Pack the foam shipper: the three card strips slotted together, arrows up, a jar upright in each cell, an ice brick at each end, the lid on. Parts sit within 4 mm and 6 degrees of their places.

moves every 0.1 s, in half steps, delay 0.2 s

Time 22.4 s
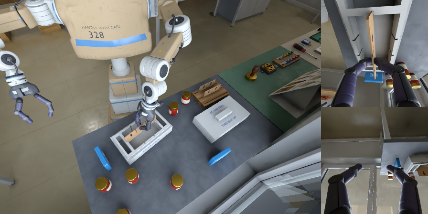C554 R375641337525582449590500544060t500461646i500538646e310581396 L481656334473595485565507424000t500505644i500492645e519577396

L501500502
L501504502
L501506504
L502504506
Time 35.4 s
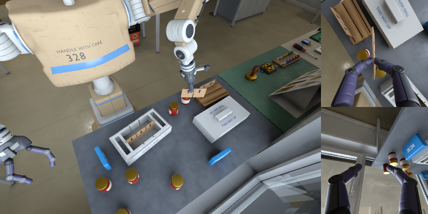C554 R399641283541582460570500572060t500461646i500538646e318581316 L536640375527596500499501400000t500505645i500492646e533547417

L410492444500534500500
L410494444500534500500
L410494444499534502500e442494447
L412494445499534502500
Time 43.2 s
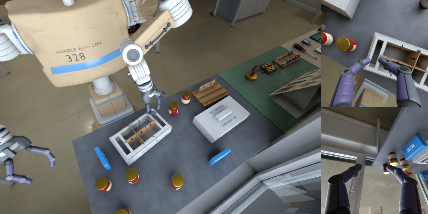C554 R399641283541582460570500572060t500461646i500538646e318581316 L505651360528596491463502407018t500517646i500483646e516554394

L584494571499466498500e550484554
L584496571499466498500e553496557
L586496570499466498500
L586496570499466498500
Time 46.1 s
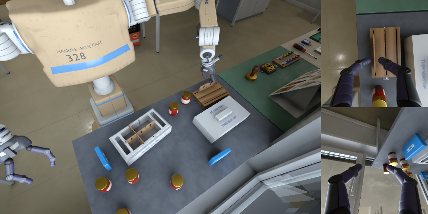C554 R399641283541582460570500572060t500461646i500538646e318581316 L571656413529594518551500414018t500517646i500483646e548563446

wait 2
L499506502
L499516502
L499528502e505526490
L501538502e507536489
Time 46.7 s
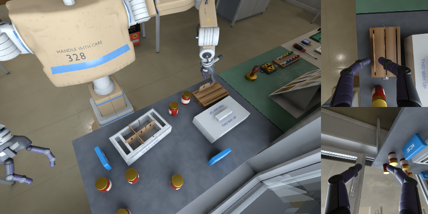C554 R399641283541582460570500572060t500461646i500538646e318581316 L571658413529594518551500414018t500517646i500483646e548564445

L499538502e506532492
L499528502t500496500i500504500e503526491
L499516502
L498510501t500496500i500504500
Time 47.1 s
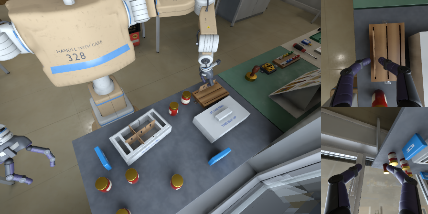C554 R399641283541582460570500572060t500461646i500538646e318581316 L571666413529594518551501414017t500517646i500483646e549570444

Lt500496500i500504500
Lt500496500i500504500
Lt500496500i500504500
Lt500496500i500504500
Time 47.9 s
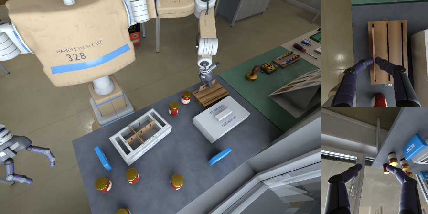C554 R399641283541582460570500572060t500461646i500538646e318581316 L571668413529594518551500414000t500508646i500491647e549571444

Lt500476484i500535474
Lt500477485i500534476
L498490501t500477486i500534477
L498476501
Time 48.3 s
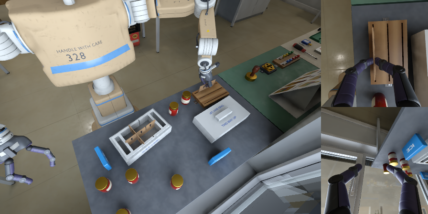C554 R399641283541582460570500572060t500461646i500538646e318581316 L571668413529594518551500414000t500506645i500493646e549571444

L496456499
L493436498500502500500
L478424488500508500500
L457422469502518499500e486448481
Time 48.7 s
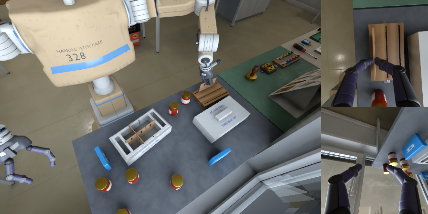C554 R399641283541582460570500572060t500461646i500538646e318581316 L571660413529594517550500414000t500506645i500493646e549568446

L438434454502526499500e480440460
L426450447502532499500e474440447
L420464443502534501500e472446442
L414472438501536502500e470458436
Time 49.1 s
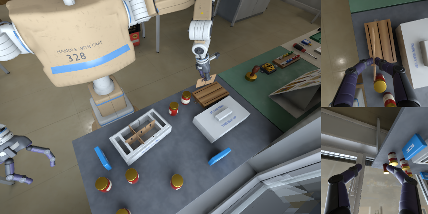C554 R399641283541582460570500572060t500461646i500538646e318581316 L559646403533594511534500406000t500506645i500493646e545556441

L414478438501536502500e470470436
L414482436501538502500e465474433
L412486437501538502500e460476431
L414490438501538502500e448468432
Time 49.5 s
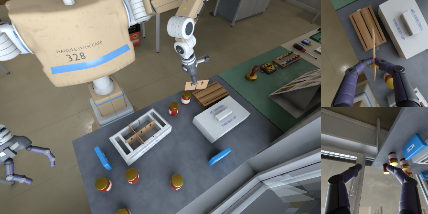C554 R399641283541582460570500572060t500461646i500538646e318581316 L542641389535594503507500400000t500506645i500493646e538548427

L416490438501538502500e445470435
L417490440499536502500e449482442
L416492438499538502500
L416494438498538501500
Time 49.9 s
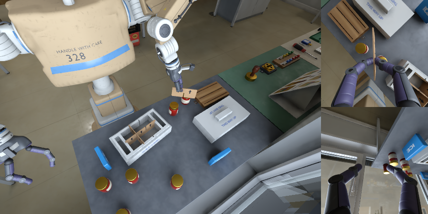C554 R399641283541582460570500572060t500461646i500538646e318581316 L523639375534594494480501402000t500506645i500493646e527542413

L419496439498536501500
L417498440499538502500
L417498440501538502500
L419500439500538500500e441504457
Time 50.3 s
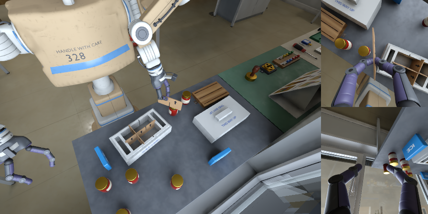C554 R399641283541582460570500572060t500461646i500538646e318581316 L503639359530594484450501413000t500506645i500493646e515542401

L421504438498536501500e442508461
L422508442498536501500e453520462
L435518453499530502500e466530464
L462532472498518501500
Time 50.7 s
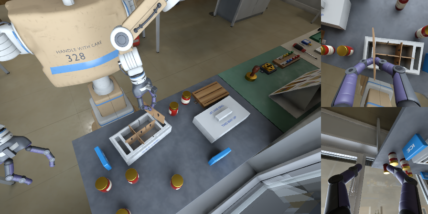C554 R399641283541582460570500572060t500461646i500538646e318581316 L486641345525594477429501430000t500506645i500493646e503544392

L484534488496508501500
L496522499
L501510504
hold
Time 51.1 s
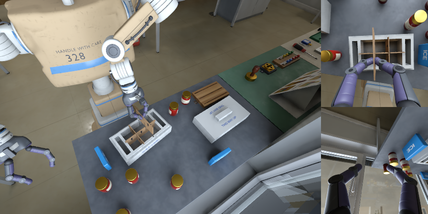C554 R399641283541582460570500572060t500461646i500538646e318581316 L482646342523594475425500434000t500506645i500493646e500550388

hold
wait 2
L501498504
L504498505
hold
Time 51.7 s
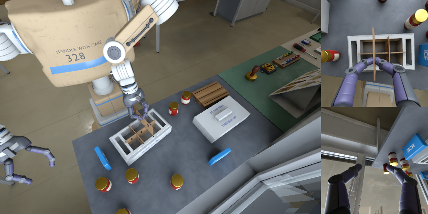C554 R399641283541582460570500572060t500461646i500538646e318581316 L482647342523594474425500434000t500506645i500493646e500550388

hold
hold
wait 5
L499500502503500497500
L497504503505500494500
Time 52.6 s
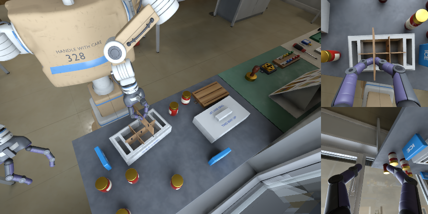C554 R399641283541582460570500572060t500461646i500538646e318581316 L482647342523594474425500434000t500506645i500493646e501550388

L499510502
L501512502499500498500
L501514504
L501516504
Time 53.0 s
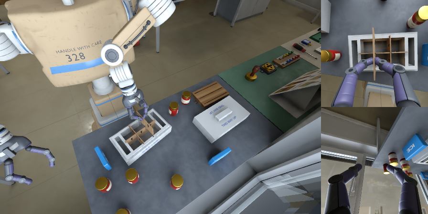C554 R399641283541582460570500572060t500461646i500538646e318581316 L482650342526594476425503434000t500506645i500493646e498552386

L501514504
L501510502
L499508502
L499506504
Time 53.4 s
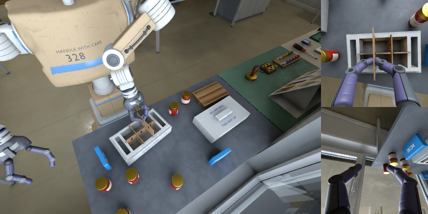C554 R399641283541582460570500572060t500461646i500538646e318581316 L482653342526594476425503434000t500506645i500493646e498554385

L501502504
hold
hold
hold
hold
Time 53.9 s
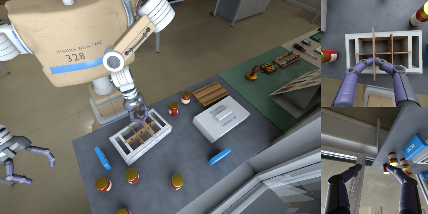C554 R399641283541582460570500572060t500461646i500538646e318581316 L482654342526594476425503434000t500506645i500493646e498555385

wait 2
L501504504
L501512504
L501524502
L501532502
L499536502
L499534502
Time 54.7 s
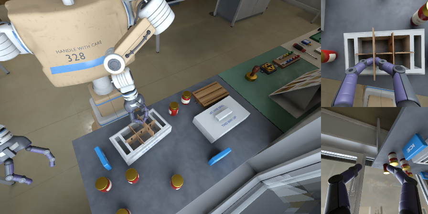C554 R399641283541582460570500572060t500461646i500538646e318581316 L482658342526594476425504434000t500506645i500493646e497559383

L499526504e506536492
L501514504e509530495
L501506504
hold
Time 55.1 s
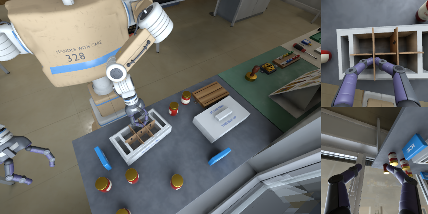C554 R399641283541582460570500572060t500461646i500538646e318581316 L482665342526594476425504434000t500506645i500493646e498565382

hold
L501498504t500488494i500519490
L501496504t500500499i500501500
Lt500502500i500498500
Lt500504500i500496500
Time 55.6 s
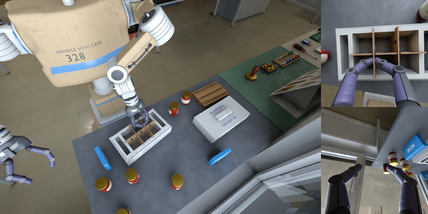C554 R399641283541582460570500572060t500461646i500538646e318581316 L482665342526594476425504434000t500507645i500492646e498565382

Lt500505500i500495500
L501494502t500506500i500495500
L501480502t500504501
L504466505500498500500
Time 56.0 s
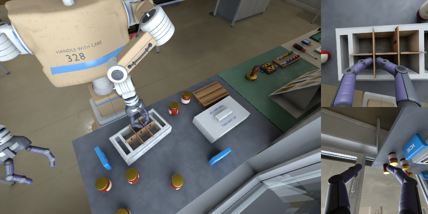C554 R399641283541582460570500572060t500461646i500538646e318581316 L482665342526594476425504434009t500513645i500487646e498565382

L512462513495488506500
L523464522490478509500t500507500i500493500
L530472529487470512500t500519500i500482500
L535482531488466514500t500522500i500478500
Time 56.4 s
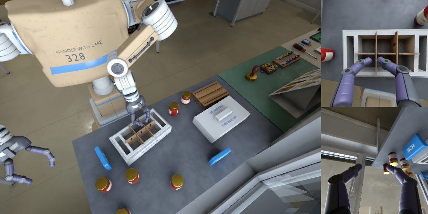C554 R399641283541582460570500572060t500461646i500538646e318581316 L484658344524594475431498428015t500516646i500484646e503560385

L535490531488466516500
L535494531488466516500i500491500
L533494532488466516500
L533494532488466516500
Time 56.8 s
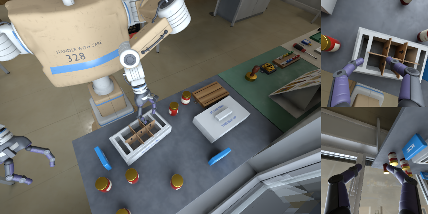C554 R399641283541582460570500572060t500461646i500538646e318581316 L492656351520594471455483413058t500538646i500463646e515559391

L535494531488466516500
L535496531488468516500
L532496530488468516500
L532496530491468517500
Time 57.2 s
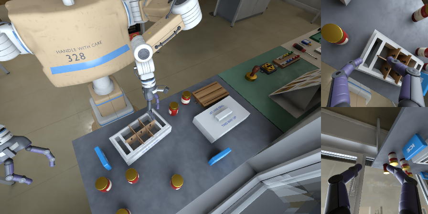C554 R399641283541582460570500572060t500461646i500538646e318581316 L499655356517593467477471407059t500538646i500463646e526560400

L535496531491466517500
L535496531491466517500e541506552
L533496532491468519500e538506557
L533496532491468519500
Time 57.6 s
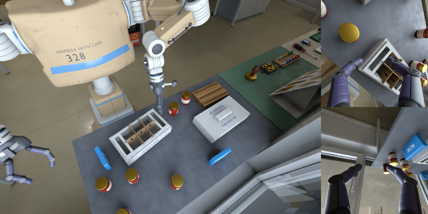C554 R399641283541582460570500572060t500461646i500538646e318581316 L506655362513592464505463407059t500538646i500463646e535561411

L535496531491468519500
L534496529491468519500
L532498530491468519500
L532498530491468519500
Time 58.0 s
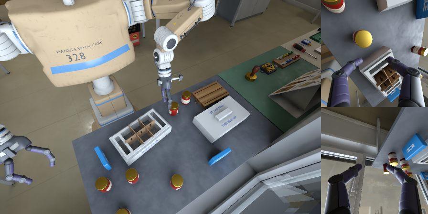C554 R399641283541582460570500572060t500461646i500538646e318581316 L513654369509591460532460414059t500538646i500463646e544564426

L532496530494468521500
L532496530494468521500
L533498532494468521500
L533498532494468521500
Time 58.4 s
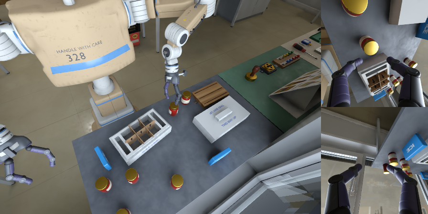C554 R399641283541582460569500572060t500461646i500538646e318581316 L520654375505590456560463430059t500538646i500463646e549569442

L534496529494468523500
L534496529494468523500
L532498530494468523500
L532498530494470523500
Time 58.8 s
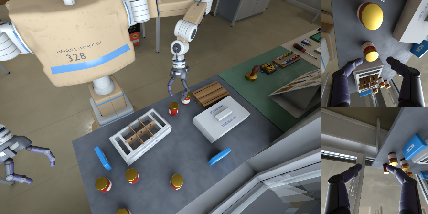C554 R399641283541582460570500572060t500461646i500538646e318581316 L527654381501589454579471446059t500538646i500463646e549575460

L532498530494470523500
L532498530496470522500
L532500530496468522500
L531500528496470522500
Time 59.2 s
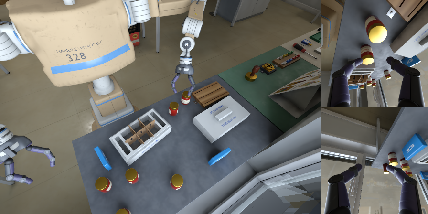C554 R399641283541582460570500572060t500461646i500538646e318581316 L534654387497586450593484466059t500538646i500463646e546580474

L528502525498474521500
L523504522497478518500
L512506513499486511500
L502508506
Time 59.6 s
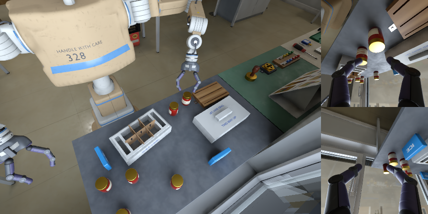C554 R399641283541582460570500572060t500461646i500538646e318581316 L541655393494584447599499487059t500538646i500463646e542583483

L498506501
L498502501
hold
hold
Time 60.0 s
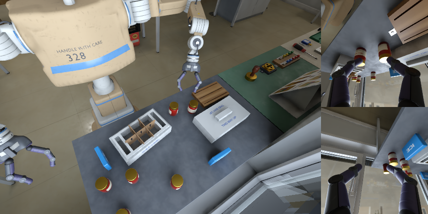C554 R399641283541582460570500572060t500461646i500538646e318581316 L541657393494585447599500488059t500538646i500463646e542584483

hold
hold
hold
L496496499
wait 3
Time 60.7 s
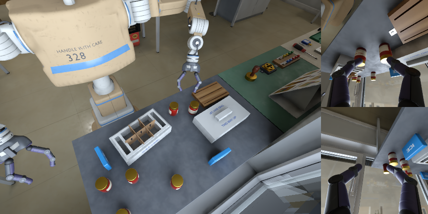C554 R399641283541582460570500572060t500461646i500538646e318581316 L540656393494585447599500488059t500538646i500463646e542584483

L501492496
L506486486
L518492463
L529506443
L534516433
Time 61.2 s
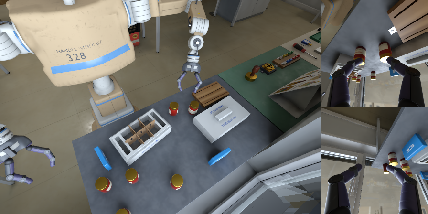C554 R399641283541582460570500572060t500461646i500538646e318581316 L542655390494585447599500488059t500538646i500463646e544582479

L531522438
L521528460
L507530483t500494500i500506500
L501524498t500497500i500504500
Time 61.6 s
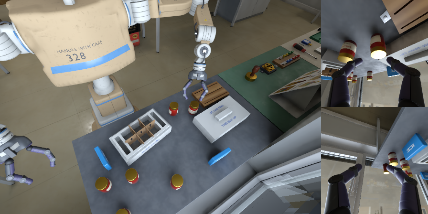C554 R399641283541582460570500572060t500461646i500538646e318581316 L549660377493585447599500488059t500538646i500463646e549580464

L498514501t500488498i500517497
L499506502t500495500i500505500
Lt500496501i500504501
L499498502t500492499i500511498
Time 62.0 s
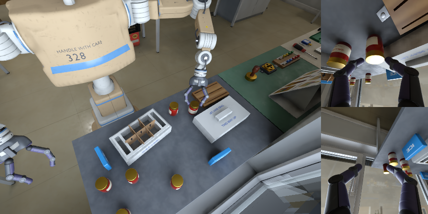C554 R399641283541582460570500572060t500461646i500538646e318581316 L549665375494585447599500488042t500531645i500472646e549581463

Lt500482494i500527490
Lt500476491i500535485
Lt500480493i500530489
L499494502t500480494i500528490
L499480502t500482494i500527491
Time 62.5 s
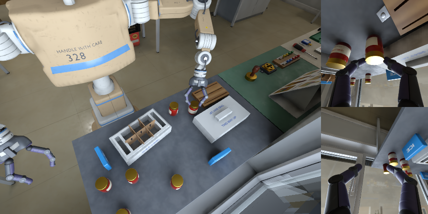C554 R399641283541582460570500572060t500461646i500538646e318581316 L549665375494585447599500488040t500529646i500473646e549581463

L498460499t500482495i500526492
L487434491t500483495i500525492
L474414485t500484495i500524492
L453414470500500500500t500484496e502462479
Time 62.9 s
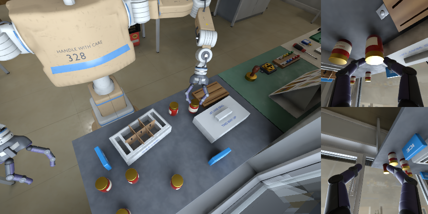C554 R399641283541582460570500572060t500461646i500538646e318581316 L549657375494584447599500488040t500529646i500472646e549579464

L433428458t500485496i500523493
L419444445500498500500
L413460441i500522493
L409474442500498500500t500486496
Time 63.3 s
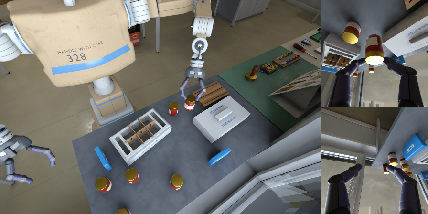C554 R399641283541582460570500572060t500461646i500538646e318582316 L533641364495584447599500490040t500529646i500472646e549572456

L407480442i500521493
L407484440500498500500
L406488439e468470388
L406492439499498502500e459474391
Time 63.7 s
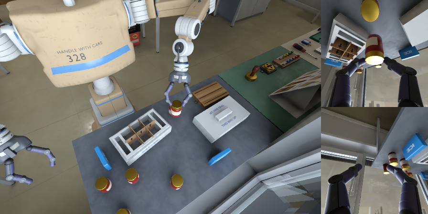C554 R399641283541582460570500572060t500461646i500538646e318582316 L517638353496585447600499491040t500529646i500472646e546565435

L406494439e449480394
L411496441498498501500e441488401
L409496442500498500500e433492403
L423500452500498500500e439498422
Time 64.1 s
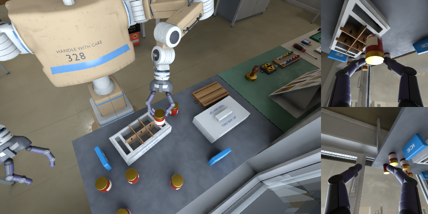C554 R399641283541582460570500572060t500461646i500538646e318581316 L497638338496584447600500492040t500529646i500472646e536560412

L441504464e452504444
L469506482e474508470
L493506498e493508490
L501506504
